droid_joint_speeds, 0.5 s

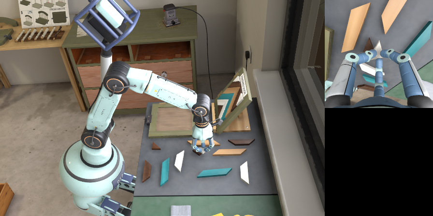R joints -9 9 97 -3 60 86, 479 69 63, 0 0 -100, 25 -97 0, 12, tips 0 -14 147, 11 6 146, -14 9 147. Torso joints 22. Base. Camera 767 -947 1226, -31 69 -65, 94 32 -11

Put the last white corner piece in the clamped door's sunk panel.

[-0.57, -0.16, 0.29, -0.15, -0.07, -0.41, 1.00, 0.000, 0.000, 0.000, 0.000, 0.000, 0.000, 0.000, 0.000, 0.000, 0.000, 0.000, 0.000, 0.000]
